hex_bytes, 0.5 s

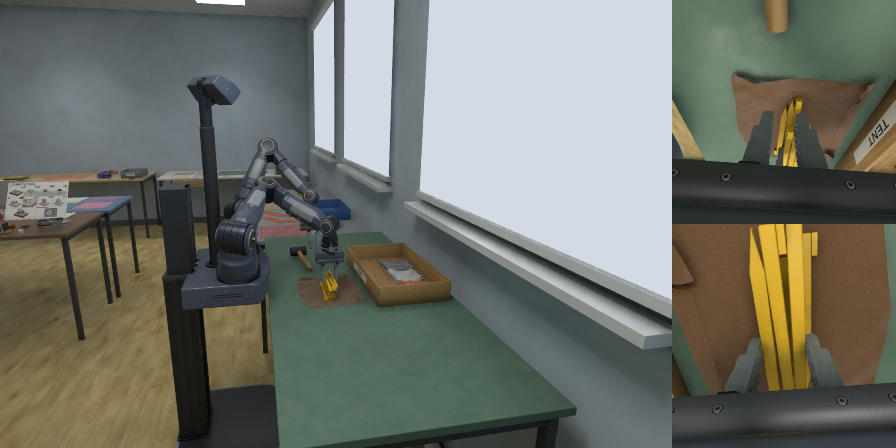R -26 627 1550, 0 100 0, -98 0 -20, 40. L -97 548 1739, 8 92 -38, 98 0 20, 20. Base. Camera 688, 0 25 97, 100 0 0

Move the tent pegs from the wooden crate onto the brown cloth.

80187C8D2800800800B0A800800800800800800D1F800800800
